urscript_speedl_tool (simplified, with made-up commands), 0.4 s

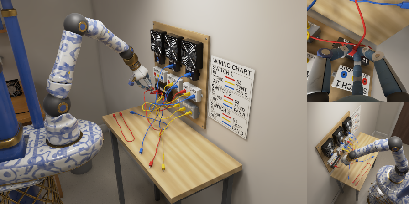R -51 601 1411, 41 89 20, -46 2 89, 5, tips 0 -21 146, 4 1 146, -5 2 147. Base. Camera 771, -2 44 90, 100 4 0

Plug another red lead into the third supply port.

speedl(in_tool([-0.072, -0.016, 0.064, 0.01, 0.11, -0.03]), a=5)
rq_move(210)
set_thumb([0.000, 0.000, 0.000])
set_index([0.000, 0.000, 0.000])
set_middle([0.000, 0.000, 0.000])
set_base([0.000, 0.000, 0.000])
